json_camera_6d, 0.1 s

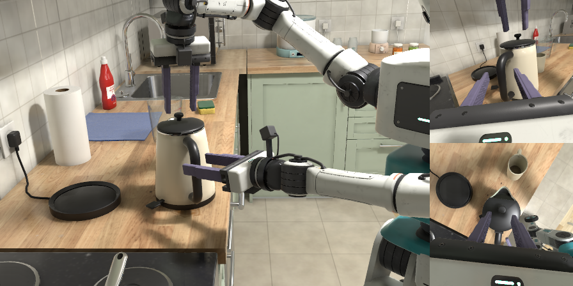R -84 -90 1127, -4 85 52, 96 -12 27, 51. L -35 48 1056, -75 -7 66, 65 -30 70, 64. Camera 572, -4 -93 -36
{"right": {"position": [-0.084, -0.090, 1.127], "rotation": [-0.291, -0.506, 0.812, 0.956, -0.119, 0.269], "gripper": 0.051}, "left": {"position": [-0.035, 0.048, 1.056], "rotation": [-0.149, -0.951, -0.271, 0.648, -0.301, 0.700], "gripper": 0.064}}

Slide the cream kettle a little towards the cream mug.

{"right": {"position": [-0.069, -0.092, 1.099], "rotation": [-0.392, -0.527, 0.754, 0.916, -0.150, 0.372], "gripper": 0.051}, "left": {"position": [-0.023, 0.049, 1.046], "rotation": [-0.149, -0.951, -0.271, 0.648, -0.301, 0.700], "gripper": 0.064}}
